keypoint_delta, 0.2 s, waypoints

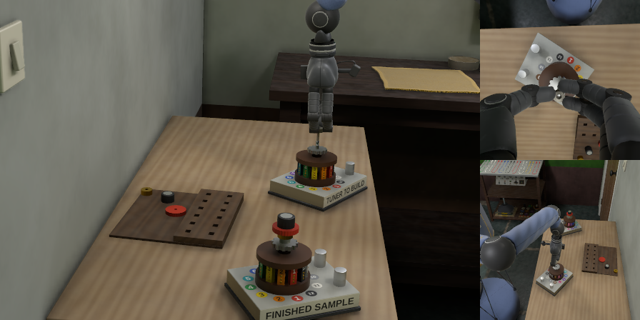R 213 553 1788, 7 100 -1, -19 0 -98, 6, tips 0 -18 159, 15 6 158, -15 15 161. Base. Camera 718, 1 33 94, 100 -4 0

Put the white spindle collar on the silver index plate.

R500512500499500494501500506t500504497i500500500m500493496
